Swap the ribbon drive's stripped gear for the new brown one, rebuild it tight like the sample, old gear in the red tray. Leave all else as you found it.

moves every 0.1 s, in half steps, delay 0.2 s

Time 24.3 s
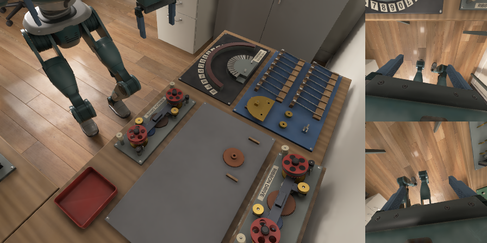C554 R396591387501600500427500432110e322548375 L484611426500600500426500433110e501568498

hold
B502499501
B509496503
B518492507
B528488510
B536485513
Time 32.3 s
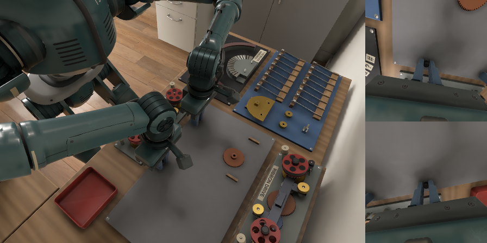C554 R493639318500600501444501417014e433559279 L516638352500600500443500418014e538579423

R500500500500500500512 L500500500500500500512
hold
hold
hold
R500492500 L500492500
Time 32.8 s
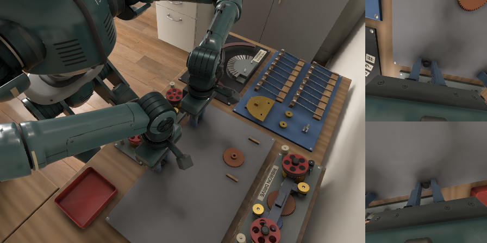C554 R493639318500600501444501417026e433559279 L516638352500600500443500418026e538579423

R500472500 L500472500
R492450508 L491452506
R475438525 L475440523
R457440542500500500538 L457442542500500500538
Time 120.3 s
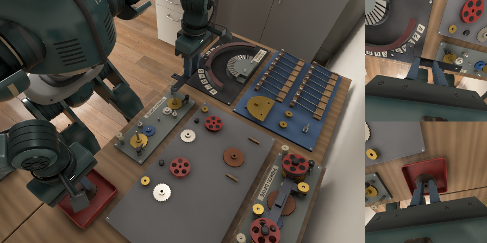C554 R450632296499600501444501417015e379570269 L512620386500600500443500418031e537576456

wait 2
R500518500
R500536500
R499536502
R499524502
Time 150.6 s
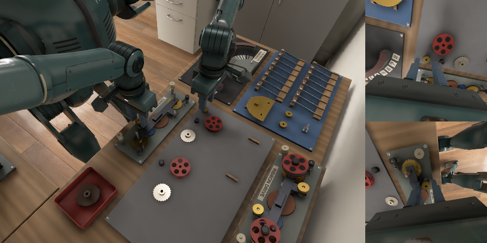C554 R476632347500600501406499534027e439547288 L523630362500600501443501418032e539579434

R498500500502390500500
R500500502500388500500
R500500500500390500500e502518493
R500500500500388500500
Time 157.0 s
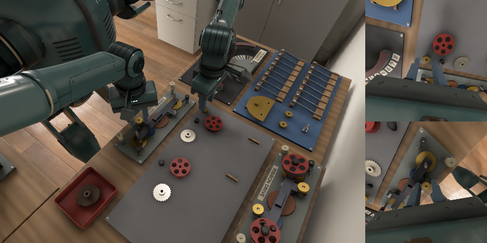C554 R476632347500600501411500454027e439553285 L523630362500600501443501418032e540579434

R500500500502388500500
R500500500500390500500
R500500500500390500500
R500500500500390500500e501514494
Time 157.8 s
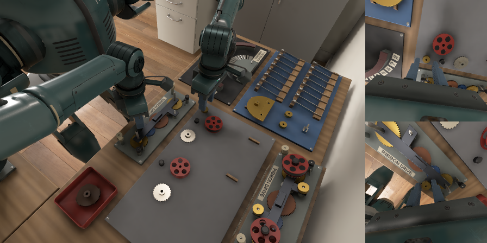C554 R476632347500600501544501410027e440559282 L523630362500600501443501418032e540579434

R500498500500562500500e499488502
R500500500500604500500
R500500500500612500500
R500498500500612500500e498482507
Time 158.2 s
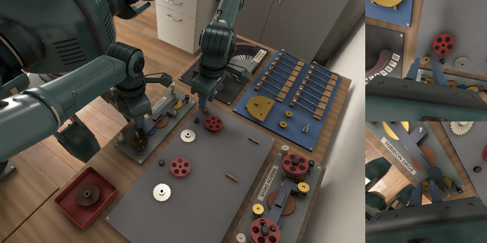C554 R476633347500600501541501409020e440560282 L523630362500600501443501418032e540579434

R500498500500612500500
R500498500500612500500
R500498500498612500500e500478508
R500498500498610500500
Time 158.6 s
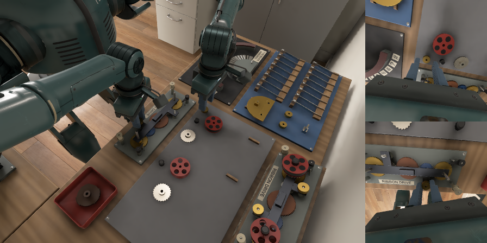C554 R476633347500600502460501408020e439557283 L523630362500600501443501418032e539580434

R500498500500610500500e498476509
R500498498500612500500
R500498498500612500500
R500498498500612500500e497476511
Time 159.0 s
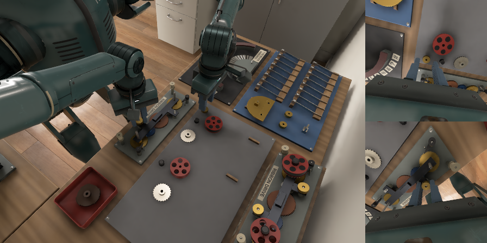C554 R476633347500600502403500477020e439551285 L523630362500600501443501418032e540579434

R500498498499610502500
R500498498499610502500
R500498498498612500500e496472516
R500498498500612500500
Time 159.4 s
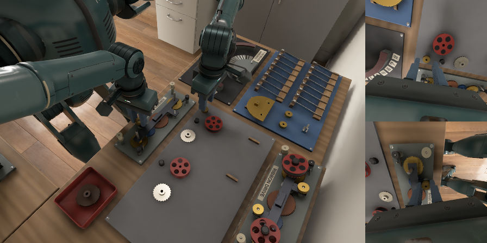C554 R476633347500600502417499556020e439547288 L523630362500600501443501418032e540579434

R498498499498610500500
R498498499498612500500e499468521
R498498499498612500500
R498498499500612502500e496466526
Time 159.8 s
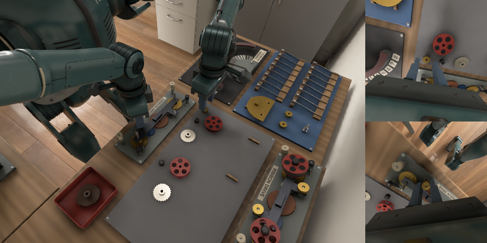C554 R476633347500600502475499597020e438543290 L523630362500600501443501418032e539580434

R500498498500610502500
R500498498499612502500
R500498498498612500500
R500496500498612500500
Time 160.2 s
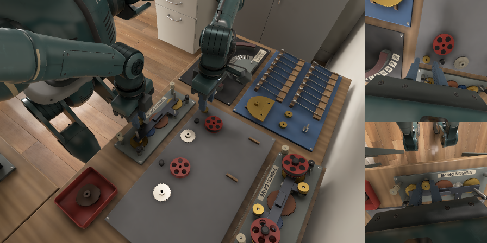C554 R476633347500600502554498584020e438536296 L523630362500600501443501418032e540579434

R500496500500610500500
R500496500500612500500e495460547
R500496500500602500500
R500496500498566500500
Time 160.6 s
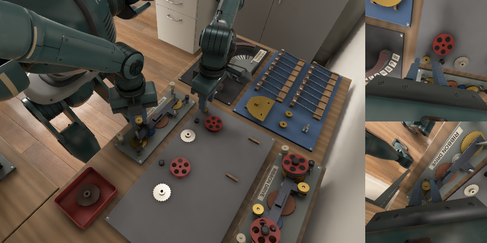C554 R476633347500600502600500506020e437527305 L523630362500600501443501418032e539579434

hold
hold
hold
hold
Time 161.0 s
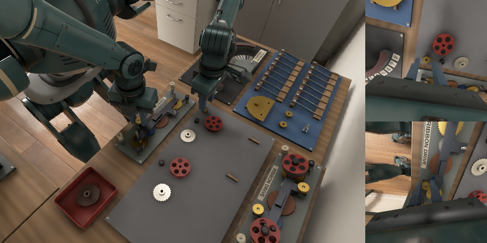C554 R476633347500600501597500477020e437524310 L523630362500600501443501418032e540579434

hold
R500492500
hold
hold
R500500500
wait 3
R500496500500454500510
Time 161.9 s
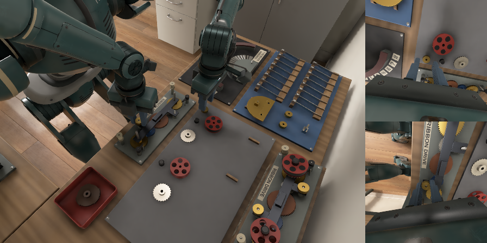C554 R476633347500600501597500477020e437524310 L523630362500600501443501418032e539579434

R500494500500408500507
R500494500502392500500
R500500500500390500500
R500502500500388500500
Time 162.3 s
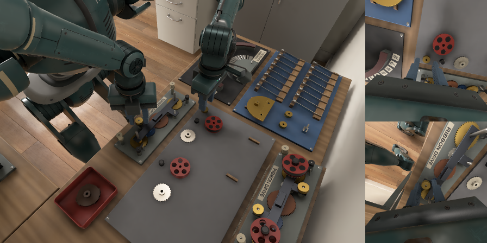C554 R476632347500600501595500530027e437529303 L523630362500600501443501418032e539579434

R500500500500390500500
R500500500500388500500
R500500500500388500500
R500500500502390500500e501528477
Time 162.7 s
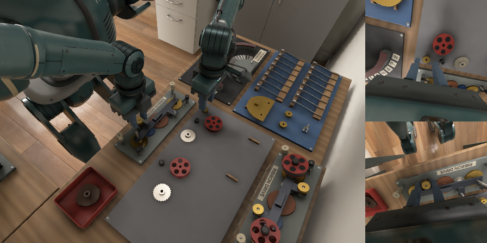C554 R476632347500600501552499586027e438535296 L523630362500600501443501418032e539579434

R500500500502390500500
R498502500500388500500
R500502500500388498500
R500500500500390500500e501522485
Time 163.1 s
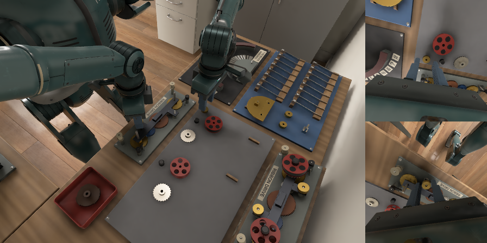C554 R476632347500600502471498596027e438541291 L523630362500600501443501418032e539579434

R498500500500390500500
R500500500502390500500
R500500500502388500500e501522487
R500500500500388500500
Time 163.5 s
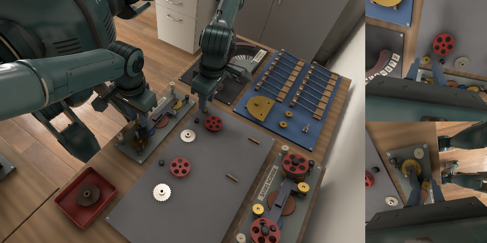C554 R476632347500600502406499535027e438549286 L523630362500600501443501418032e539580434

R500500502500388500500
R500500500500390500500e502520493
R500500500500390500500
R500500500500390500500e500516492
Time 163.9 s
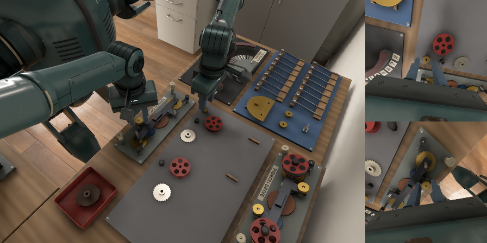C554 R476632347500600501411500454027e439553285 L523630362500600501443501418032e539579434

R500502500502388500500
R500500500502388500500
R500500500500390500500e501512496
R500500500500390500500
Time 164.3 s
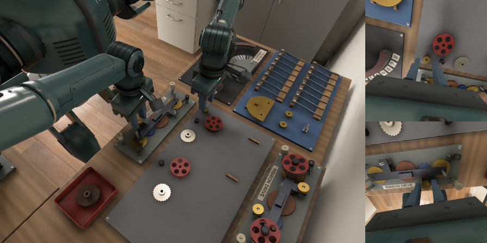C554 R476632347500600502474502404027e439558283 L523630362500600501443501418032e539579434

R500500500500388500500
R500500500500388500500e503514497
R500500500500404500473
R500500500500480500500
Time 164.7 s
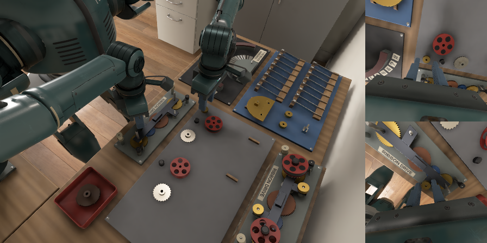C554 R476632347500600501544501410027e439560282 L523630362500600501443501418032e539580434

R500500500500564500500e499490502
R500500500500606500500
R500500500500612500500
R500500500500612500500e497480505
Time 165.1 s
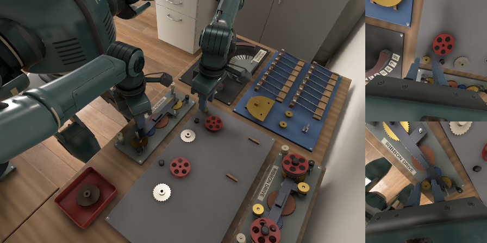C554 R476632347500600501531501405027e439560282 L523630362500600501443501418032e540579434

R500500500500612500500
R500500500498612500500
R500500500498612500500e500480508
R500500500500612500500
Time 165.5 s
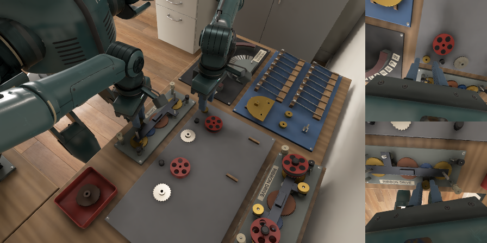C554 R476632347500600502450501413020e439556283 L523630362500600501443501418032e539579434

R500500500500612500500
R500500500500612500500e498476511
R500500500500612500500
R500500500500612502500
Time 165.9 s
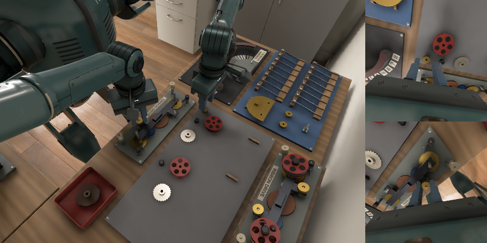C554 R476632347500600502405501469020e439553284 L523630362500600501443501418032e539580434

R500500498500612502500e499476513
R500500498499614502500
R500500498498610500500
R500500498498588500500
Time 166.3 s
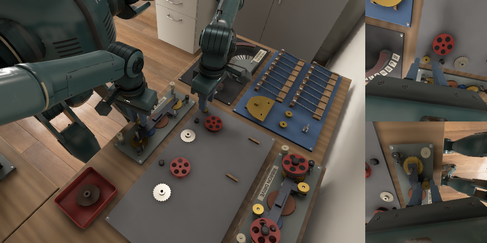C554 R476632347500600502413499549020e438548287 L523630362500600501443501418032e540579434

R500498500500568500500
R500498500500556500500e498482511
R500498498500554500500
R500498498500554500500
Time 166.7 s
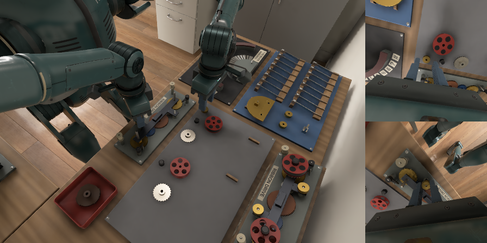C554 R476632347500600502458499591020e438544289 L523630362500600501443501418032e540579434

R500498498500554502500
R500498500500556502500
R500498500498556500500
R500498500498554500500e498480515
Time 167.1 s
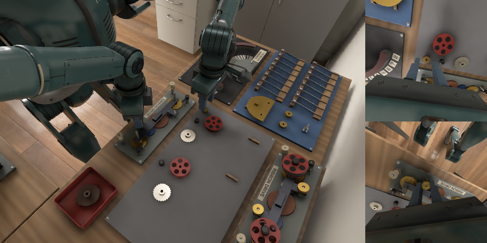C554 R476632347500600502497498600020e438541291 L523630362500600501443501418032e539579434

R500498498500554500500
R500498498500554500500
R500498500500554500500
R500498500500554500500
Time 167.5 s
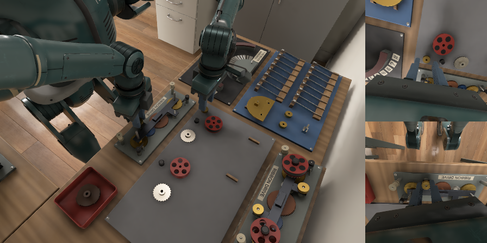C554 R476632347500600502537498593020e438538294 L523630362500600501443501418032e540580434

R500498500500554500500
R500498500500554500500e498478519
R500498500500556502500
R500498500500554502500
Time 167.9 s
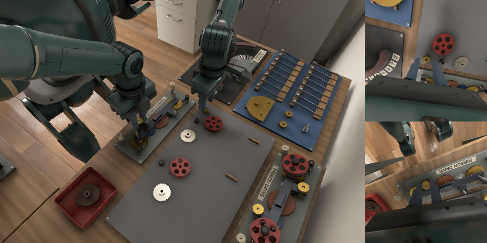C554 R476633347500600502571499571020e438535296 L523630362500600501443501418032e540579434

R500498500500554500500
R500498500498556500500
R500498500498554500500
R500498500500540500500
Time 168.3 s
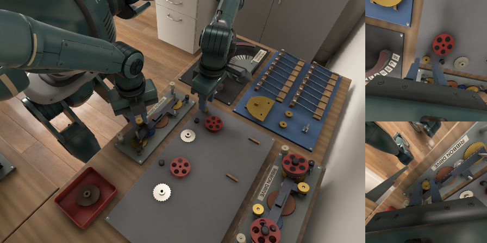C554 R476633347500600501595500532020e437530301 L523630362500600501443501418032e540579434

R500500500500492500500
hold
hold
hold
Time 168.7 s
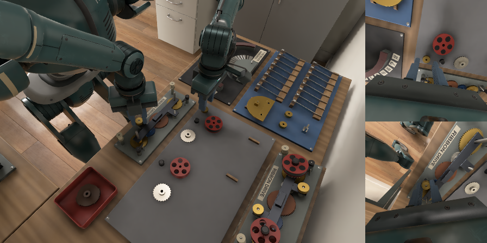C554 R476633347500600501597500525020e438529302 L523630362500600501443501418032e540579434

hold
R500500500500498500510 L500518500
R500500500500498500508 L498534500
L498536500
R500500500500492500500 L500526500500500500468
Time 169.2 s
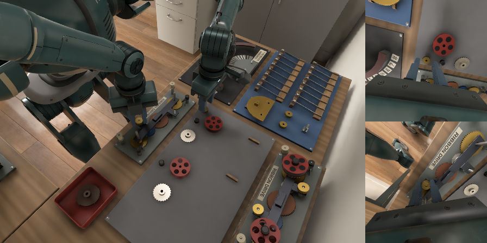C554 R476633347500600501597500526025e438529302 L523633362500600501443501418032e540580434

R500500500500454500500 L500514500
R500500500500412500500
R500502500500392500500
R500502500500390500500
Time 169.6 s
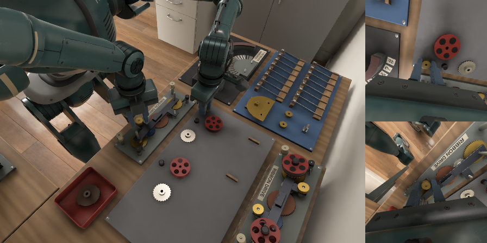C554 R476633347500600501588500548028e438531301 L523637362500600501443501418021e539583434

R500500500500388500500
R500500500502388500500e501526477
R500500500502390500500
R500500500500388500500
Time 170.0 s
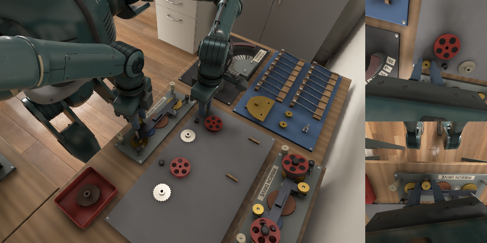C554 R476633347500600501524499597028e438538294 L523637362500600501443501418020e539583434

R498502500500390500500
R500500500500390500500
R500500500500390500500e501522487
R500500500500388500500
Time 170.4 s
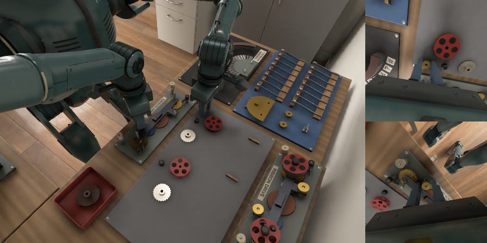C554 R476633347500600501437499578028e439546288 L523637362500600501443501418020e539583434

R500500500500388500500
R500500500502396500500e500518490
R500502502502434500500
R500500502500476500500
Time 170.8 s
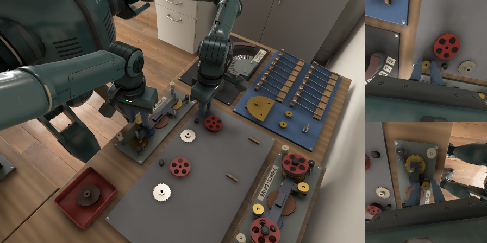C554 R476633347500600501401500517028e439550286 L523637362500600501443501418020e539583434

hold
hold
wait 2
R500502500
R500504500
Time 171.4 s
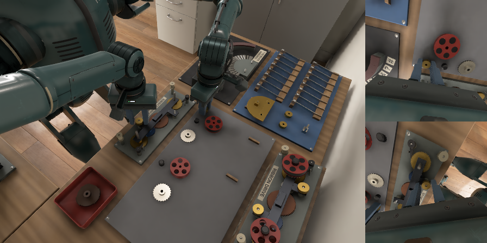C554 R476633347500600501400500498028e439551286 L523637362500600501443501418020e539583434

hold
hold
hold
R498480500
R499462496500498500500 L500500500
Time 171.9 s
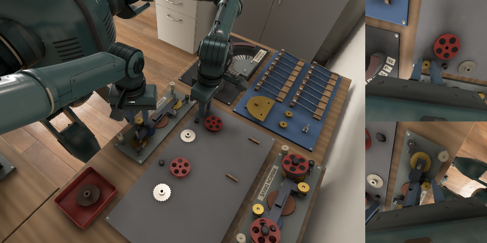C554 R476633347500600501400500498028e439551286 L523637362500600501443501418020e540583434

R507450480500490500500 L500490500
R517452461500480500500 L497478497
R522472447500470500500 L477460491
R523496441500464500500 L451450485
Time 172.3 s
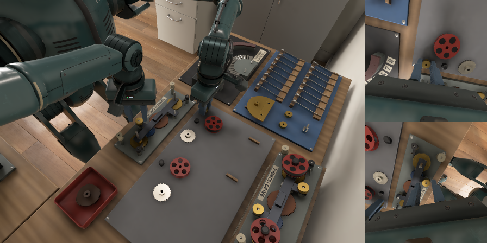C554 R477625344500600501400500492028e434549283 L523636362500600501443501418020e540582434

R524506437500464500500 L423460480
R526508436500464500500 L407480475
R526506436500464500500 L421498478e492492450
R526506436500462500500 L443506485e493496465
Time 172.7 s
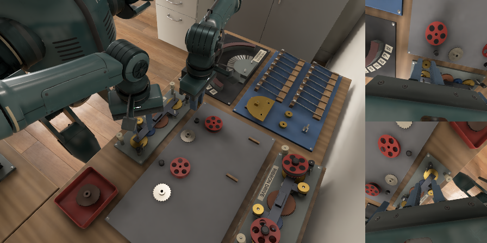C554 R482623331500600501405501468028e428554278 L510628358500600501443501418020e538578425

R526506438500462500500 L469506493e495496481
R524508439500464500500 Le499498494
R524506437500464500500
R526506436500464500500e492510494
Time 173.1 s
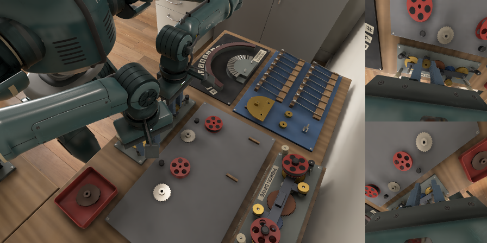C554 R487625317500600502418501443028e425559275 L500628356500600501443501418020e537577420

R526508438500464498500
R525512442498464499500
R518524456498474500500 L500500500
R510534475500484500500
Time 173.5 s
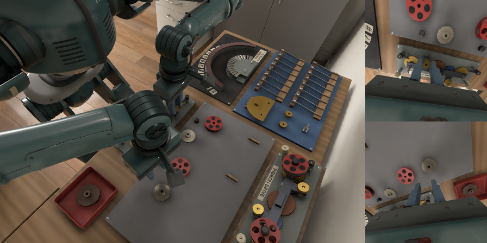C554 R492626306500600502433501425028e424561274 L500628356500600501443501418020e537577420

R503526489
hold
hold
hold
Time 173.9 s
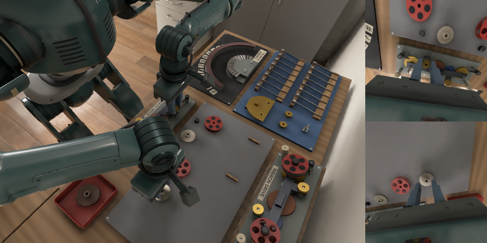C554 R495632299500600502444501417028e424565273 L500628356500600501443501418020e537577420

hold
R500500500
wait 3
L500504500
L498508499
L498508500
L500508500
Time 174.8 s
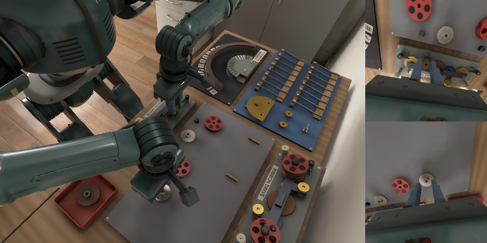C554 R495632299500600501444501417028e424564273 L500629356500600501443501418020e537577420

L500510500
L500510500
L500508500
L500506500
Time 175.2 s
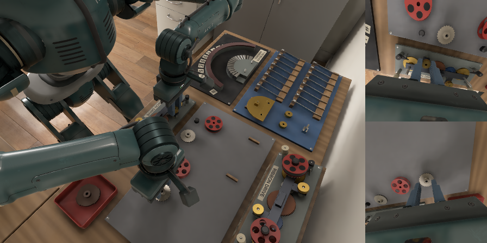C554 R495632299500600501444501417028e424564273 L500631356500600501443501418020e537579420

hold
hold
L500500500
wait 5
L500500500500544500500
L500500500500590500500
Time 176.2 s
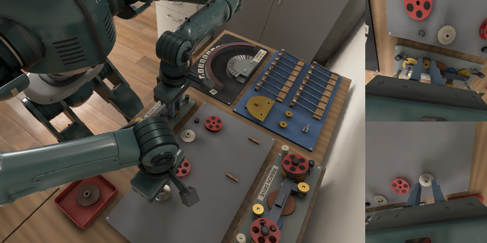C554 R495632299500600501444501417028e424564273 L500631356500600501443501418020e537579420

L500500500500608500500
L500500498500608502500
L498500499500608502500
L498500499500608502500e500496500
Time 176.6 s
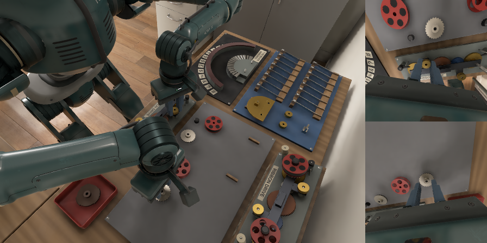C554 R495632299500600501444501417028e424564273 L500631356501600501406501467020e537580420

L498500499500610502500
L498500499500610502500
L498500499499610502500
L498500499499608502500
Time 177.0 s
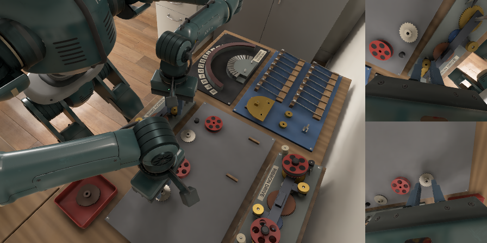C554 R495632299500600501444501417028e424565273 L500631356501600501411500545020e537580420

L498500499500608502500
L498500499500610502500e499500496
L496500501500608502500
L496500501500608502500
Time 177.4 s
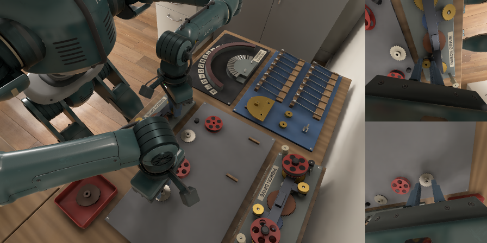C554 R495632299500600501444501417028e424565273 L500631356501600501462500592020e537582420

L496500501500610502500
L496500501500610502500
L496500501500610502500e500496498
L496500501502608501500
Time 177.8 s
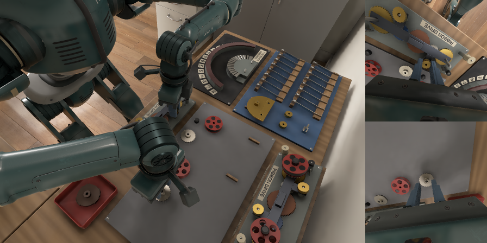C554 R495632299500600501444501417028e424564273 L500632355501600500550500587020e537582420

L498500500502608501500
L498500500500608502500
L498500500500608502500
L498500500500594502510
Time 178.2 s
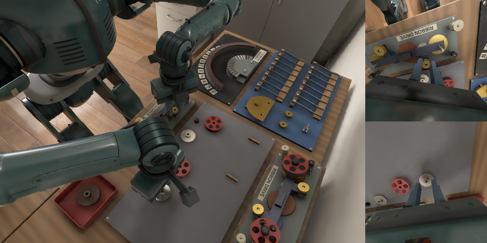C554 R495632299500600501444501417028e424565273 L500632355500600501597499524020e537582420

L498500500500518500507e500496500
L500500502500436500500
L500500500500398500500
L500502500500388500500e500496498
